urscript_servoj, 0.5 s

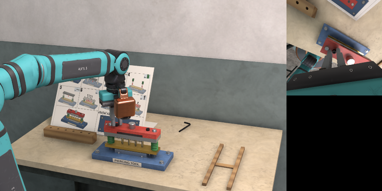R joints 12 -16 116 0 81 123, 475 -87 137, 0 0 -100, 70 -71 0, 15. Camera -814 -769 776, 86 38 -35, 40 -92 -1
servoj([0.2074, -0.2868, 2.0202, 0.0004, 1.4121, 2.1545])
rq_move(220)

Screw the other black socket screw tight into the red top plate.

servoj([0.2025, -0.4121, 1.9820, -0.0038, 1.4211, 2.1485])
rq_move(120)
